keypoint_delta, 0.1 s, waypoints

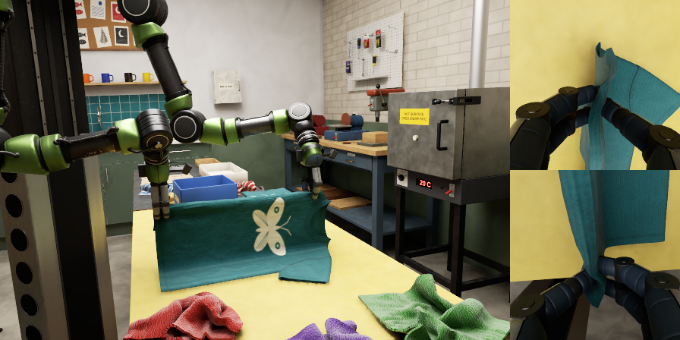R -253 268 951, -2 100 7, 26 7 -96, 0, tips 0 -6 144, 12 7 145, -12 7 146. L 156 268 1079, 2 100 -6, 25 -6 -97, 0, tips 0 10 145, 12 -6 147, -12 -7 146. Base. Camera 1227, -1 17 99, 100 4 0

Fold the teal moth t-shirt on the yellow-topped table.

R506480478500499501500500502t500522486i500484492m500481491 L505480481501500496501501496t500475485i500523488m500520490 B500500500
